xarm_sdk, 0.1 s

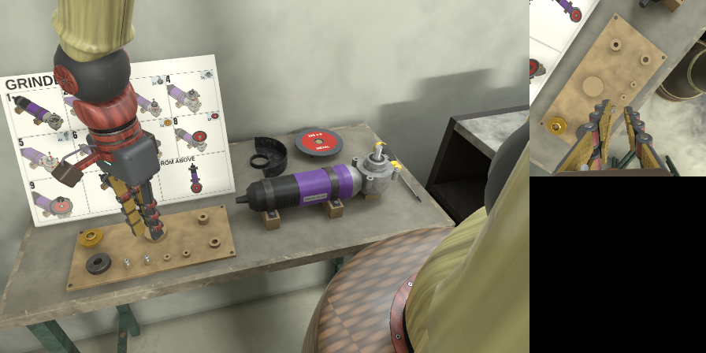R 427 285 900, 0 -1 -100, -86 -51 0, 20. Camera -31 256 1345, 71 -29 -64, -39 -92 -2
arm.set_servo_cartesian([427.0, 284.9, 900.4, 179.9, -0.6, -59.3])
arm.set_gripper_position(130)

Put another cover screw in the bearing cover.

arm.set_servo_cartesian([427.4, 302.6, 870.2, 180.3, -0.2, -54.8])
